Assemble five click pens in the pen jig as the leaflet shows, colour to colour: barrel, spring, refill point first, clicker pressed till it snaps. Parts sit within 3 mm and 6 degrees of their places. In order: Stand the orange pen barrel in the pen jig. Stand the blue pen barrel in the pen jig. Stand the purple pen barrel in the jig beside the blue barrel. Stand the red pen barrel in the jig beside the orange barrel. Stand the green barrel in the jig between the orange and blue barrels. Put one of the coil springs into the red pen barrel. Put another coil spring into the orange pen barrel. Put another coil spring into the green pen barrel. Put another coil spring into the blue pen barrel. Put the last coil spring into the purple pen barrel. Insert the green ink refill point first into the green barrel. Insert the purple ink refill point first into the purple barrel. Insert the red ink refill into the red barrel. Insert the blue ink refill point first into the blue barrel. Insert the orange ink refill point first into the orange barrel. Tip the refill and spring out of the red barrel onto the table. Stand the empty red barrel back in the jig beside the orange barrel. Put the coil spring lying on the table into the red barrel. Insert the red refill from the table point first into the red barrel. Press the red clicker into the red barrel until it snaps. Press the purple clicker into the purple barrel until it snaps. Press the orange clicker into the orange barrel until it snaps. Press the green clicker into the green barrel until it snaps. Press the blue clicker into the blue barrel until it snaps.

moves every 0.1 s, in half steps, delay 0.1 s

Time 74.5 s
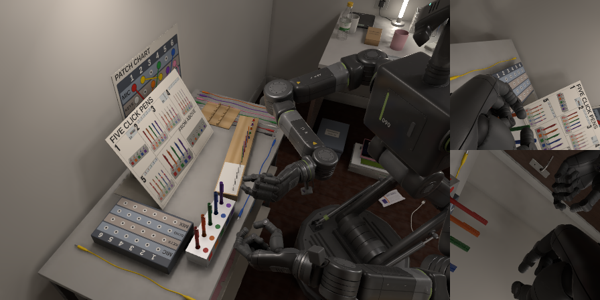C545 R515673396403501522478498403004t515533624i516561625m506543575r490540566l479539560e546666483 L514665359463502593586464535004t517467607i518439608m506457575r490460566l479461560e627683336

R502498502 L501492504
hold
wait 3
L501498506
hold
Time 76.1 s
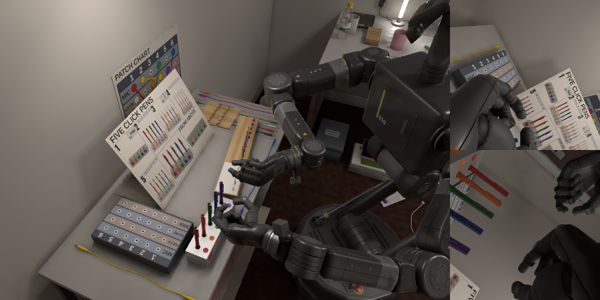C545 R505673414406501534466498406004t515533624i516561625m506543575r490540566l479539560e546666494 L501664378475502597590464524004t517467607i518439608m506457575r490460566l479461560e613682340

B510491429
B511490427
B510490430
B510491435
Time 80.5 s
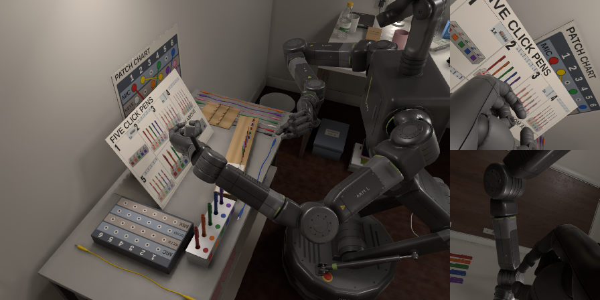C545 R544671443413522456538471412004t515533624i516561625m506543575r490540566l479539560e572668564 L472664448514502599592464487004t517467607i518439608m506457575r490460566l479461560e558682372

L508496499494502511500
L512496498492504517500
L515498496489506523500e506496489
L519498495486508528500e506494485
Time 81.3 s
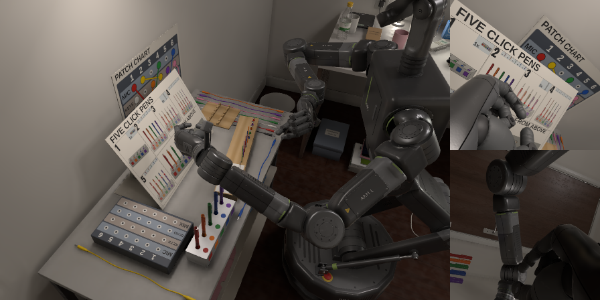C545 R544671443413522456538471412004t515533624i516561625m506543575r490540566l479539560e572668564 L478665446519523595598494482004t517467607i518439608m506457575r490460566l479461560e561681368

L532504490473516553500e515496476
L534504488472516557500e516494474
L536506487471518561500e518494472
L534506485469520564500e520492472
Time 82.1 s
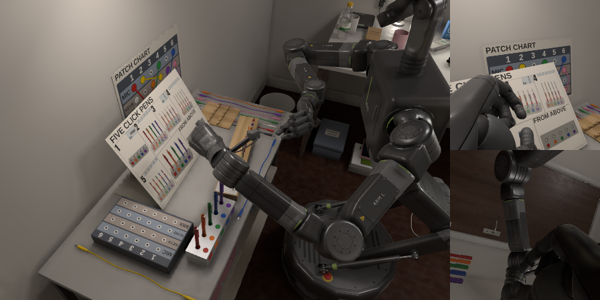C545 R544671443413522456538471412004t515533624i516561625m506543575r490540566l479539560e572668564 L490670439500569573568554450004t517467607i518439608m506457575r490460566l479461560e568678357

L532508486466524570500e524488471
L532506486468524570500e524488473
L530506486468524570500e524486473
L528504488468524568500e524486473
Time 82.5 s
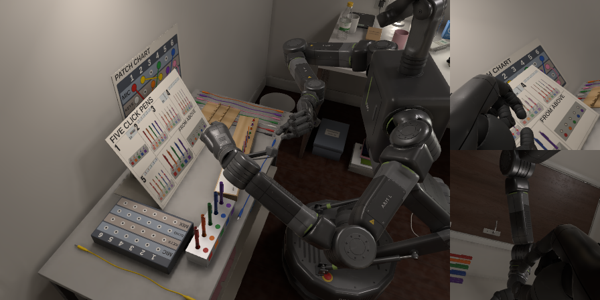C545 R544671443413522456538471412004t515533624i516561625m506543575r490540566l479539560e572668564 L495672435474577558529564428004t517467607i518439608m506457575r490460566l479461560e572676351

L528504490469524564500e523486477
L527502492471524565500e523486477
L527500494473522563500e523486479
L525500495476522557500e523486479
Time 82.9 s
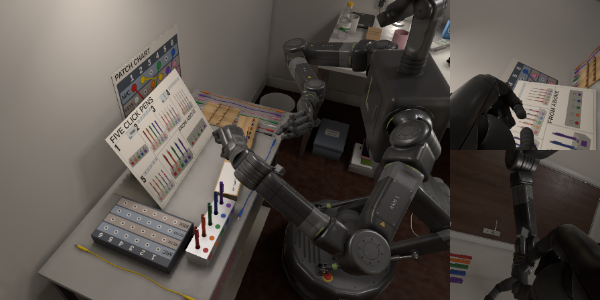C545 R544671443413522456538471412004t515533624i516561625m506543575r490540566l479539560e572668564 L499673433448570549489551415004t517467607i518439608m506457575r490460566l479461560e577673346

L525498495477522553500e521486483
L525498497477520551500e521486483
L522496499479518548500e518488484
L520496499482516542500e516488486
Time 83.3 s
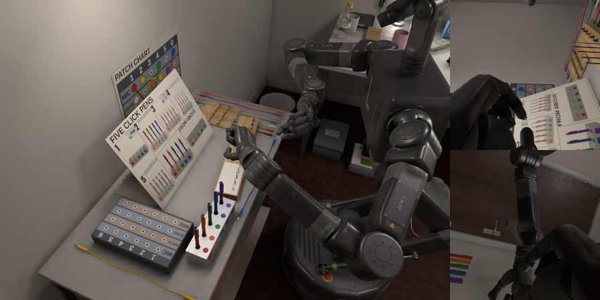C545 R544671443413522456538471412004t515533624i516561625m506543575r490540566l479539560e572668564 L503672431431555547462528412004t517467607i518439608m506457575r490460566l479461560e582670342

L518496500485516536500e514492490
L518496500488514531500e514492490
L516496502490512527500e511492491
L514496502491510521500e509492493
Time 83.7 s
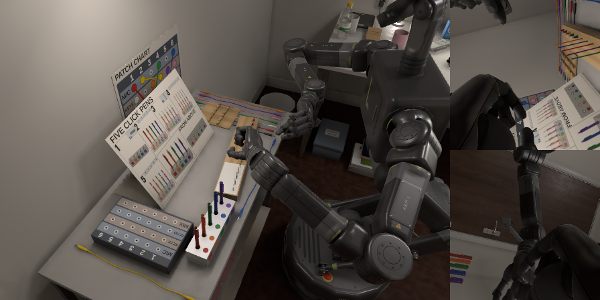C545 R544671443413522456537471412004t515533624i516561625m506543575r490540566l479539560e572668564 L506672431424542550449509415004t517467607i518439608m506457575r490460566l479461560e585668340

L510496501494508517500
L508496501497504510500
hold
L504496503500500502500
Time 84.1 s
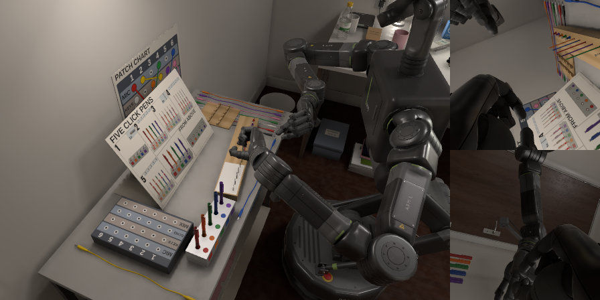C545 R544671443413522456538471412004t515533624i516561625m506543575r490540566l479539560e572668564 L507671431423536552444501417004t517467607i518439608m506457575r490460566l479461560e586667338

L502498502
hold
hold
L502514502
L502534502
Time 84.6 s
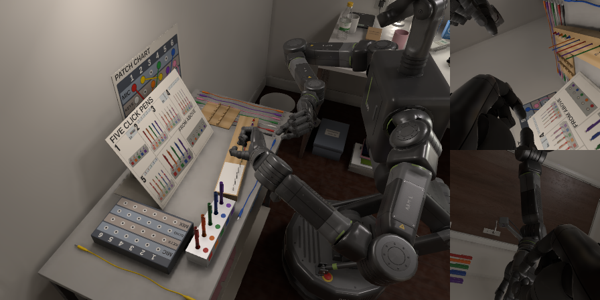C545 R544671443413522456537471412004t515533624i516561625m506543575r490540566l479539560e572668564 L507671431422536552444500417004t517467607i518439608m506457575r490460566l479461560e587667338

L502554502
L502566502
L502578502e510522501
L502584500498500500500
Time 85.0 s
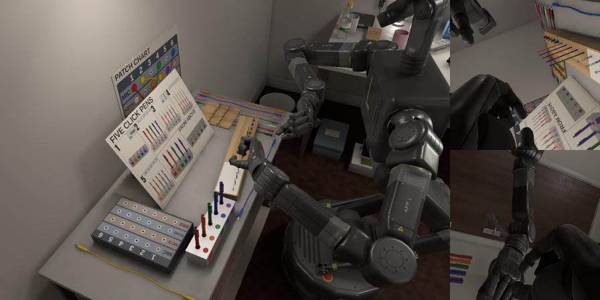C545 R544671443413522456537471412004t515533624i516561625m506543575r490540566l479539560e572668564 L507683431422536552444500417004t517467607i518439608m506457575r490460566l479461560e588671339

L504578501
L504564503
L502546502
L502530502
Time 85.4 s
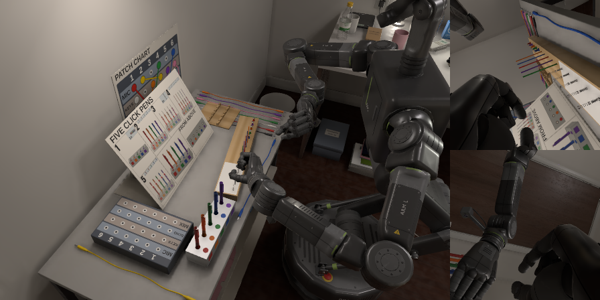C545 R544671443413522456538471412004t515533624i516561625m506543575r490540566l479539560e572668564 L507698431423536552444500417004t517467607i518439608m506457575r490460566l479461560e590676340

L502514500
hold
hold
hold
L502518500
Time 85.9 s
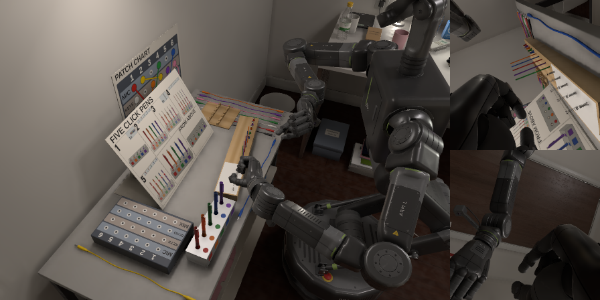C545 R544671443413522456538471412004t515533624i516561625m506543575r490540566l479539560e572668564 L507701431422536552444500417004t517467607i518439608m506457575r490460566l479461560e590678340

L500540498
L501554496
L499552496e507524509
L500544498500500502500e505518509
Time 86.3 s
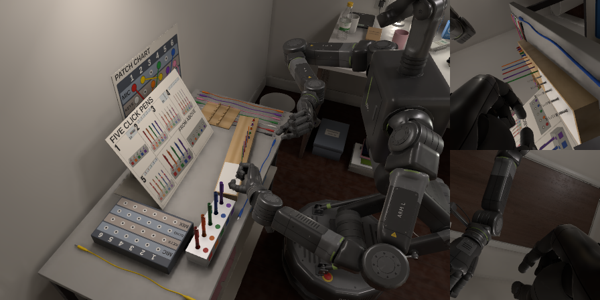C545 R544671443413522456537471412004t515533624i516561625m506543575r490540566l479539560e572668564 L507709430423536552444500417004t517467607i518439608m506457575r490460566l479461560e591682341

L502534500e503514506
L504518503
hold
hold
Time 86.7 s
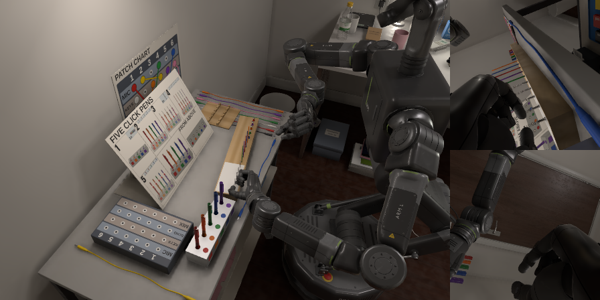C545 R544671443413522456537471412004t515533624i516561625m506543575r490540566l479539560e572668564 L507715430422536552444499417004t517467607i518439608m506457575r490460566l479461560e592685343

hold
hold
hold
L500496500
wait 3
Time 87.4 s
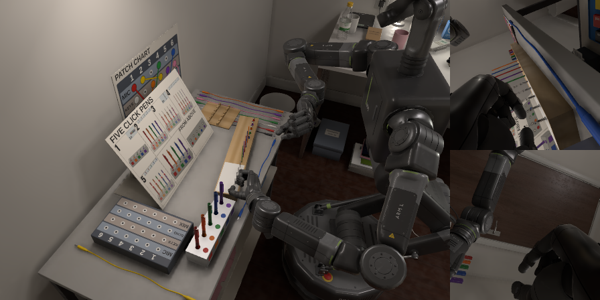C545 R544671443413522456537471412004t515533624i516561625m506543575r490540566l479539560e572668564 L507715430422536552444499417004t517467607i518439608m506457575r490460566l479461560e592685343

L500498502t500497500i500503500
L500500502502500500500t500495500i500505500
Li501505500
Li501505500
Li501505500
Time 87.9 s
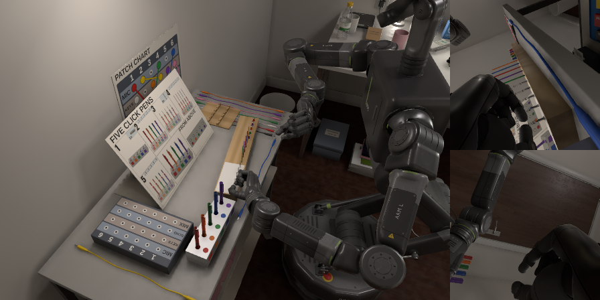C545 R544671443413522456538471412004t515533624i516561625m506543575r490540566l479539560e572668564 L506715430422535552444500417000t517463607i519444608m506457574r490460566l479461560e592685343

Lt500499500i500505500
Lt500498500
Lt500500499i500501499
Lt501498498i501503498m500500498r500500498l500500498
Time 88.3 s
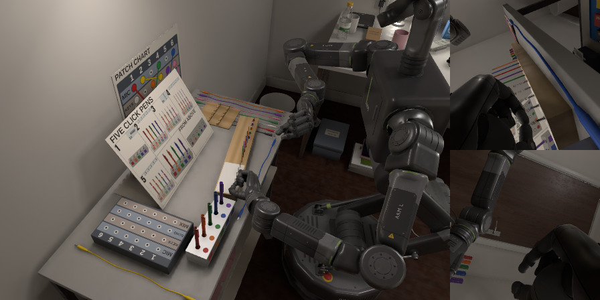C545 R544671443413522456538471412004t515533624i516561625m506543575r490540566l479539560e572668564 L506715430422535552444500417000t517462607i519448609m506457574r490460566l479461560e592685343

L502496500m500500497r500500497
L502484500t500497499m500500497r500500497l500500497
L502472502m500500497r500500497
L502462502500498500500i500503498m500500497r500499498l501499498
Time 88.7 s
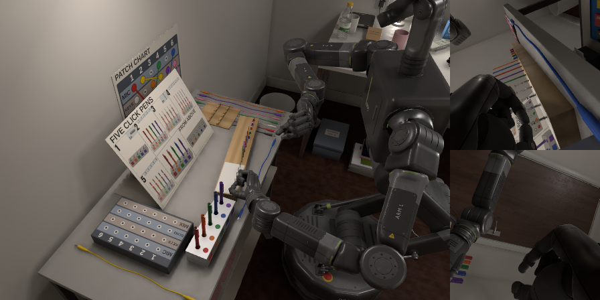C545 R544671443413522456537471412004t515533624i516561625m506543575r490540566l479539560e572668564 L506714430422535552444500417000t518462607i519448608m506457571r490460563l478461557e592685343

L502456502500494500500r500499498
L504442503500490500500
L502426500500484500500
L496410487500478500500e504430470
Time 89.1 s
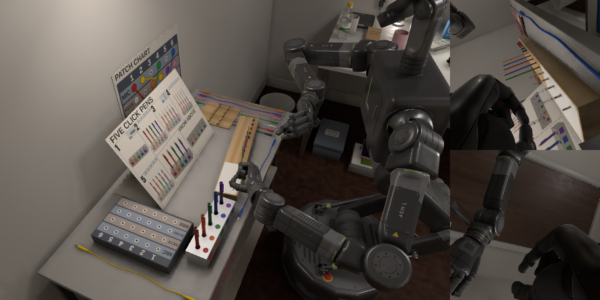C545 R544671443413522456538471412004t515533624i516561625m506543575r490540566l479539560e572668564 L506704430420535548449500414000t517462607i519448608m506457569r490459561l479460556e592681341

L488404470500474500500e508424471
L477410446500472500500
L469424431500472500500
L464432420500472500500
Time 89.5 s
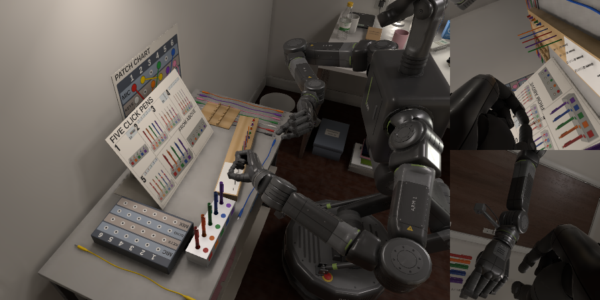C545 R544671443413522456538471412004t515533624i516561625m506543575r490540566l479539560e572668564 L503687422413536533465500406000t517462607i519448608m506457569r490459561l479460556e593667335

L463438416500474500500
L460446412500472500500
L458456409500472502500
L456472407500472502500
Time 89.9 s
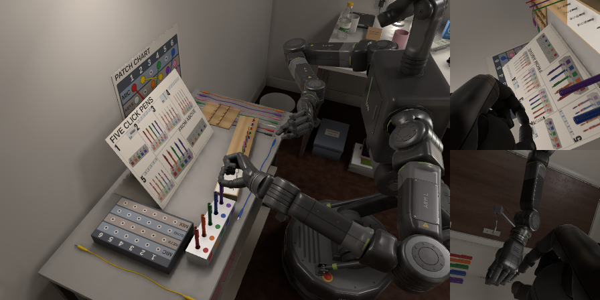C545 R544671443413522456538471412004t515533624i516561625m506543575r490540566l479539560e572668564 L494676404408536516483501401000t517462607i519448608m506457569r490459561l479460556e598659332

L454486405500472500500
L455500403500472500500
L456508405498474500500
L463516418498478500500
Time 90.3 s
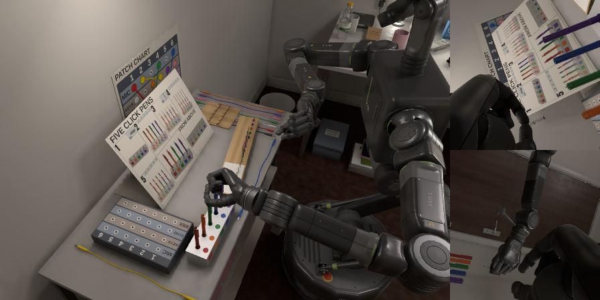C545 R544671443413522456538471412004t515533624i516561625m506543575r490540566l479539560e572668564 L486674387407536501499501400000t517462607i519448608m506457569r490459561l479460556e600656331

L470520437500482502500
L483526463500488502500
L494526485
L500516498e498496500
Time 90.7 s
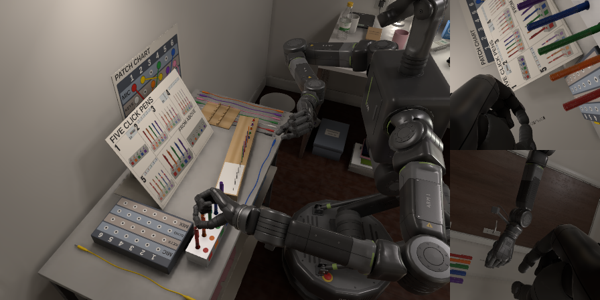C545 R544671443413522456537471412004t515533624i516561625m506543575r490540566l479539560e572668564 L479679372407535489512500401000t517462607i519448608m506457569r490459561l479460556e600658331

Le498494500
hold
hold
hold
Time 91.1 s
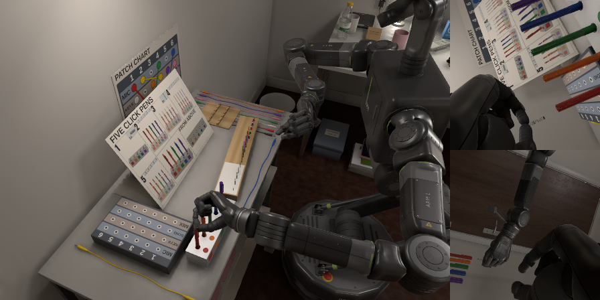C545 R544671443413522456538471412004t515533624i516561625m506543575r490540566l479539560e572668564 L479680372407535489512500401000t517462607i519448608m506457569r490459561l479460556e600657331

L503502505498500502500
L505508509495500503500
L505510509494500503500
L505508507
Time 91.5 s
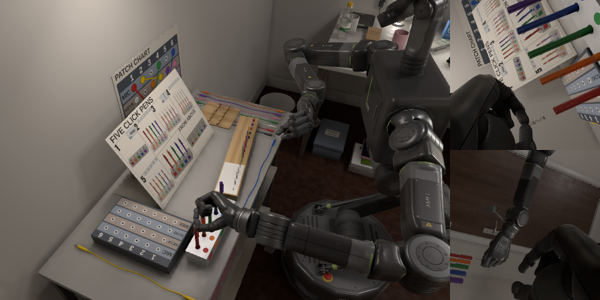C545 R544671443413522456537471412004t515533624i516561625m506543575r490540566l479539560e572668564 L480682373407534488512499401000t517462607i519448608m506457569r490459561l479460556e600658331

L503510505496500501500
L503512505
L502512502
L502512502
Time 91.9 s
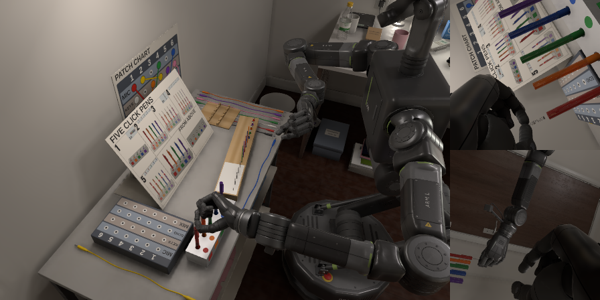C545 R544671443413522456537471412004t515533624i516561625m506543575r490540566l479539560e572668564 L480684373406533487512496401000t517462607i519448608m506457569r490459561l479460556e600658331

L502514502
L502516502
hold
hold
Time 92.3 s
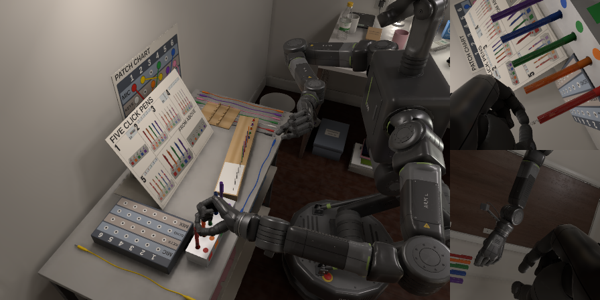C545 R544671443413522456538471412004t515533624i516561625m506543575r490540566l479539560e572668564 L480688373406533487512497401000t517462607i519448608m506457569r490459561l479460556e600659331

hold
L502500502t500498499i501502499
L502502502t500499500i500501500
L502502502t500501500i500499500
Lt500502500
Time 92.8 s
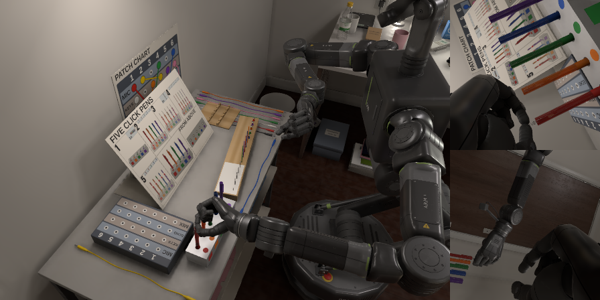C545 R544671443413522456538471412004t515533624i516561625m506543575r490540566l479539560e572668564 L480688373406533487512496401000t517462607i519448609m506457569r490459561l479460556e600660332

Lt500503500i500497500
Lt500506500i499492500m500500502r500500502l500501501
Lt500504500l500501502
L502494502t500501500m500500502r500500502l500501503
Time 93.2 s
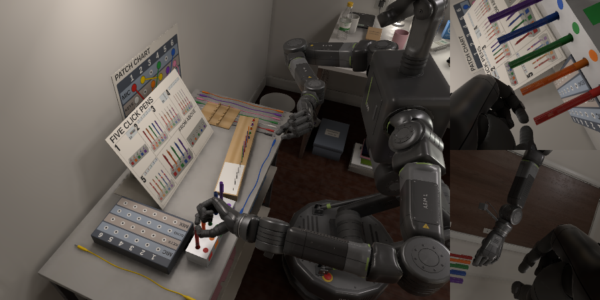C545 R544671443413522456538471412004t515533624i516561625m506543575r490540566l479539560e572668564 L480689373406533487512496401000t517466607i519444609m506457569r490459561l479460556e600660332

L505478505m500500502r500500502l500500502
L513462510500502500500i500499499m500500502r500500502l500500502
L535458527500510500500m500500502r500500502
L556466546500518500500m500500502
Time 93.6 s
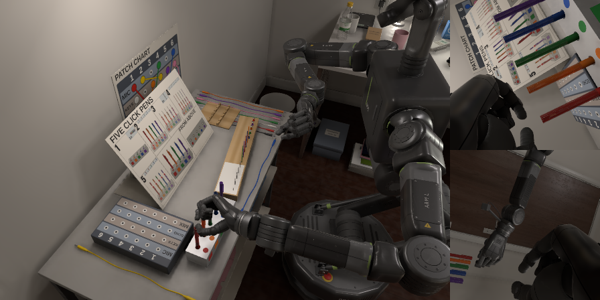C545 R544671443413522456537471412004t515533624i516561625m506543575r490540566l479539560e572668564 L481685374406533488512497401004t517467607i518439608m506457572r490459564l478461559e600658331

L567476568502522498500r500501501
L567484584502526498500
L555496600500528498500
L542508607500528498500
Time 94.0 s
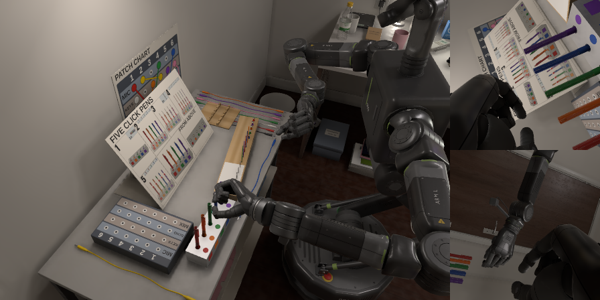C545 R544671443413522456538471412004t515533624i516561625m506543575r490540566l479539560e572668564 L493681386406534501498498400004t517467607i518439608m506457574r490460566l478461559e606652329

L533516612502528498500
L531518609502526498500e464540513
L531518611500528498500e457544518
L529518611500528500500e453544522
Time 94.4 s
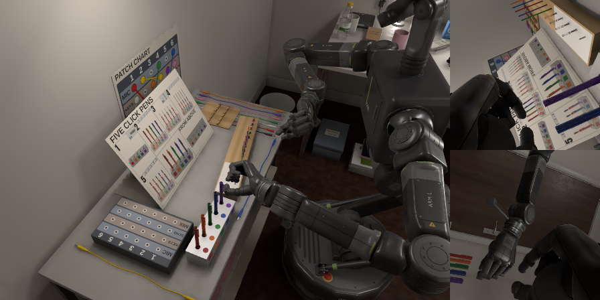C545 R544671443413522456537471412004t515533624i516561625m506543575r490540566l479539560e572668564 L499683405408535516482498402004t517467607i518439608m506457574r490460566l478461559e601658331

L531522611500528498500
L530528605502528498500
L523552580502528498500
L515580553500528498500
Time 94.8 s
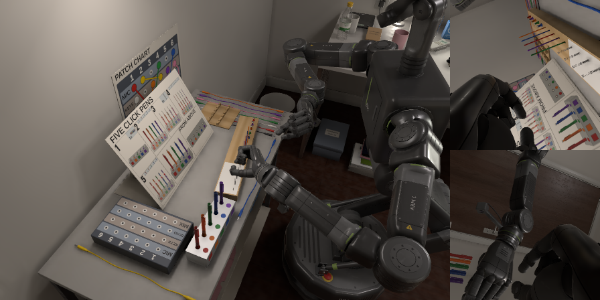C545 R544671443413522456537471412004t515533624i516561625m506543575r490540566l479539560e572668564 L506688430414535536461499408004t517467607i518439608m506457574r490460566l478461559e591667336

L507588525500524498500
L503580508502520500500
L502560502
L502540500500504500500e503520510
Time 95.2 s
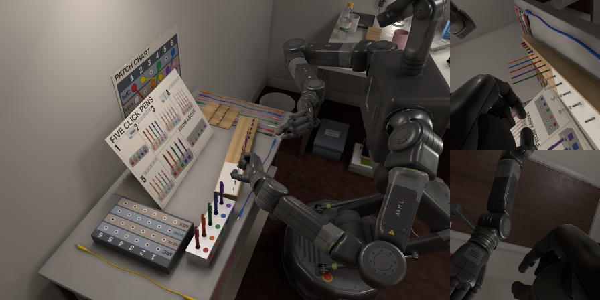C545 R544671443413522456537471412004t515533624i516561625m506543575r490540566l479539560e572668564 L508705437421536550446500416004t517467607i518439608m506457574r490460566l478461559e589681342

L502518500e497502504
L502506500
hold
hold
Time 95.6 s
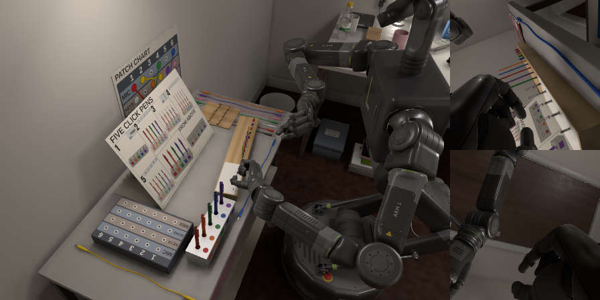C545 R544671443413522456538471412004t515533624i516561625m506543575r490540566l479539560e572668564 L508710437422536552445500417004t517467607i518439608m506457574r490460566l478461559e589683343

L500508502
L500518502
L502524502
L502518500
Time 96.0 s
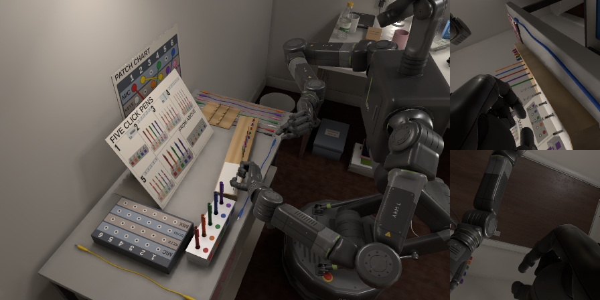C545 R544671443413522456537471412004t515533624i516561625m506543575r490540566l479539560e572668564 L508713437422536551445500417004t517467607i518439608m506457574r490460566l478461559e590685344

L502510500
hold
L502498502
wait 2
L504500503498502502500t500496499i500505500
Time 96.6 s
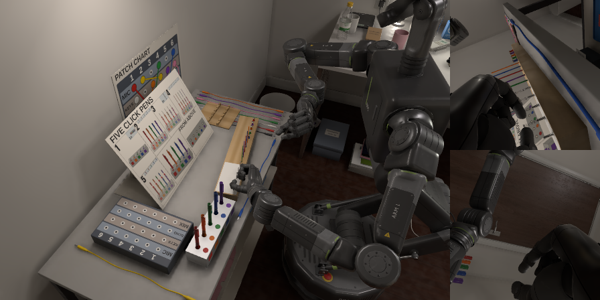C545 R544671443413522456538471412004t515533624i516561625m506543575r490540566l479539560e572668564 L508715437422536551445500417004t517467607i518439608m506457574r490460566l478461559e590686344

hold
Lt500496500i500505500
Li501505500
Li501505500
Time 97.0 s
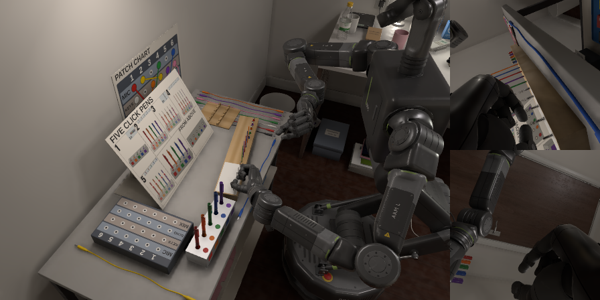C545 R544671443413522456538471412004t515533624i516561625m506543575r490540566l479539560e572668564 L508715437422536552444499417000t517463606i519444608m506457574r490460566l478461559e590686344

Lt500499500i501505500
Lt500497500
Lt500499499i500501499
Lt500498498i500502498m500500498r500499498l501500498
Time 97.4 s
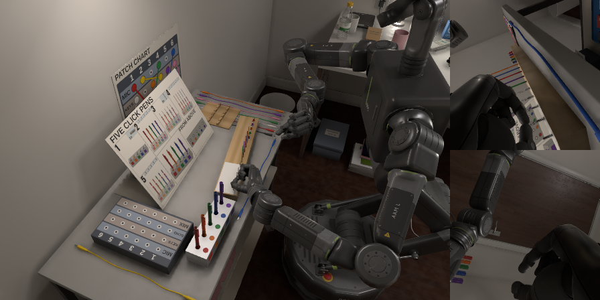C545 R544671443413522456538471412004t515533624i516561625m506543575r490540566l479539560e572668564 L508715437422536552444499417000t517462607i519448609m506457574r490460566l478461559e590686344

L502496502t500497498i500504498m500500497r500500497
L502486502m500500497r500500497l500500497
L502472502i501503498m500500497r500500497
L502460502500498500500
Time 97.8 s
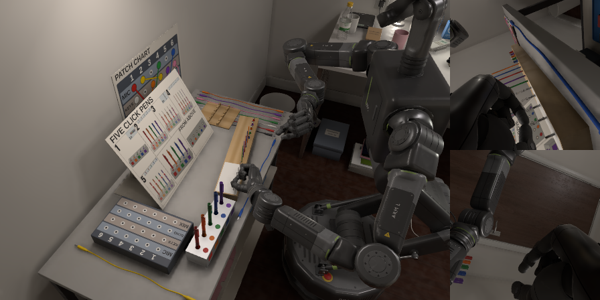C545 R544671443413522456537471412004t515533624i516561625m506543575r490540566l479539560e572668564 L508714437422536552444499417000t517462607i519448609m507457571r490460563l479461557e590686344

L504454503500496500500m500499498r500499498l500499499
L504438503500490500500
L502424498500484500500e497444475
L497412479500476500500e504426468
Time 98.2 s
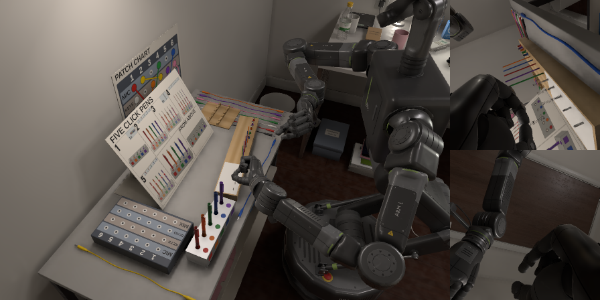C545 R544671443413522456537471412004t515533624i516561625m506543575r490540566l479539560e572668564 L508704437420536548448499414000t517462607i520448608m507456568r490459561l478460555e589681342

L490412454500472500500e519422464
L484424427502472502500e535430464
L480440408502472502500
L477454402500474500500
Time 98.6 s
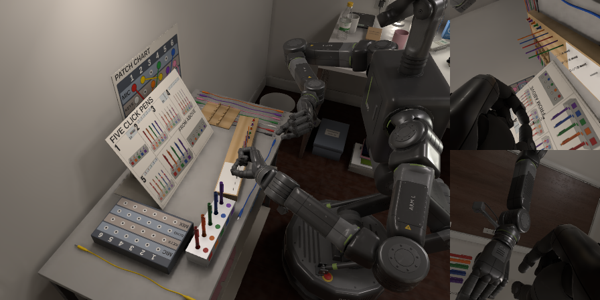C545 R544671443413522456538471412004t515533624i516561625m506543575r490540566l479539560e572668564 L506690428413536535463499407000t517462607i520448608m507456568r490459561l478460555e592666335

L473454399500474500500
L473456399500474500500
L471456399500472500500
L469456403498472500500
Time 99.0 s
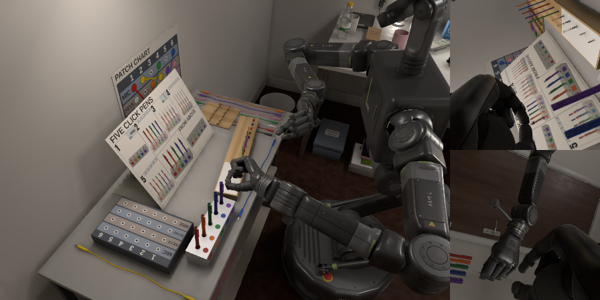C545 R544671443413522456538471412004t515533624i516561625m506543575r490540566l479539560e572668564 L500680404408536517482500402000t517462607i520448608m507456568r490459561l478460555e601656331

L460456408498472500500
L440462423500472502500
L427476444500472500500
L444512470500476500500
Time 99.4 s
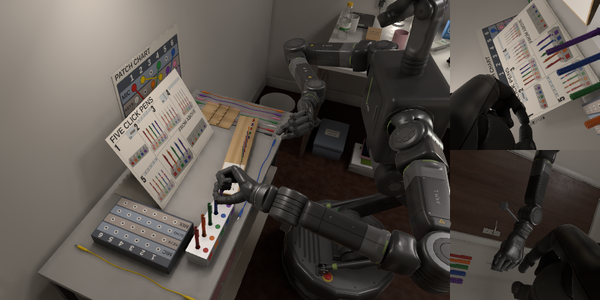C545 R544671443413522456538471412004t515533624i516561625m506543575r490540566l479539560e572668564 L490672386407536499501500400000t517462607i520448608m507456568r490459561l478460555e604652330

L473546490500482500500
L496554501500490502500
L504540503
L504520503
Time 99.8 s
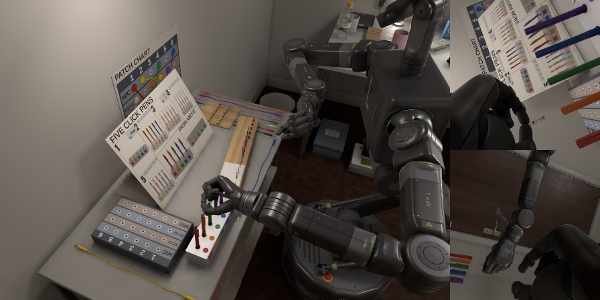C545 R544671443413522456537471412004t515533624i516561625m506543575r490540566l479539560e572668564 L484680383407536489512500401000t517462607i520448608m507456568r490459561l478460555e600657331

L502508502
hold
hold
hold
L502498502497498506500
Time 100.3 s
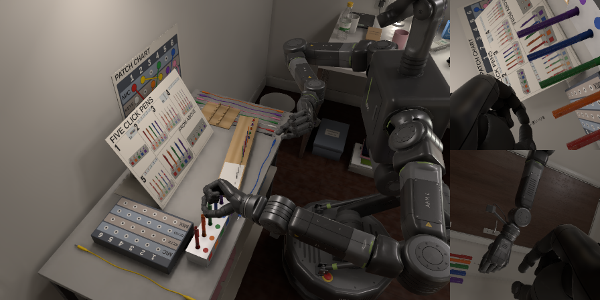C545 R544671443413522456537471412004t515533624i516561625m506543575r490540566l479539560e572668564 L484682383407535489512500401000t517462607i520448608m507456568r490459561l478460555e600658331

L502502502494498513500
L502502502492500515500
L504502501494500513500
L504504503497500510500
